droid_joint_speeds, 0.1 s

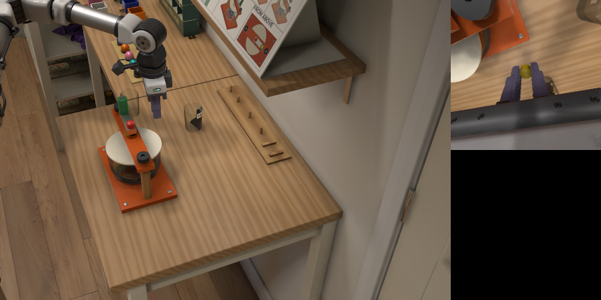R joints -73 100 91 118 81 84 -35, 658 104 104, 0 0 -100, 16 99 0, 17. Torso joints 664. Base. Camera 344 -1037 1028, 30 68 -67, 92 -40 2

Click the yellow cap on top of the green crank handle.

[-0.28, 0.15, -0.56, 0.22, -0.39, 0.35, -0.04, 1.00, 0.008, 0.000, 0.000, 0.00]
